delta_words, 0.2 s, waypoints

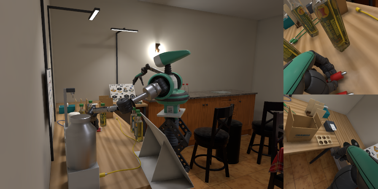R -39 189 2064, -1 100 0, -92 -1 40, 96, tips 15 -12 123, 21 106 124, 4 106 125, -13 107 122, -28 104 102. L -381 531 1554, 17 98 12, 37 5 -93, 11, tips 15 -33 124, 23 -60 125, 6 -58 125, -10 -40 64, -21 -39 58. Base. Camera 547, 0 15 99, 100 -1 0

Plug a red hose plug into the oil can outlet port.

R right 0 L up 5 close 11t502481494i498511496m500509496r500500497l501499497
